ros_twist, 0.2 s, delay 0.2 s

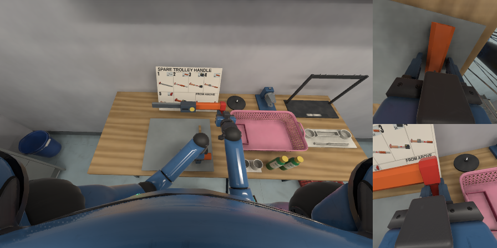R 578 -195 176, 88 2 -47, 1 -100 -3, 22. L 364 -64 24, -1 0 -100, -100 -2 1, 61. Base. Head 1 59. Camera 99 1 847, 51 1 -86, 1 -100 0

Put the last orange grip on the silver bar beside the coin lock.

right_twist: {linear: {x: 0.000, y: 0.000, z: 0.000}, angular: {x: 0.00, y: 0.00, z: 0.00}}
right_gripper: {position: 0.000}
left_twist: {linear: {x: -0.001, y: 0.003, z: 0.001}, angular: {x: 0.00, y: 0.00, z: 0.00}}
left_gripper: {position: 0.021}
cmd_vel: {linear: {x: 0.000, y: 0.000}, angular: {z: 0.00}}
head: {pan: 0.00, tilt: 0.00}
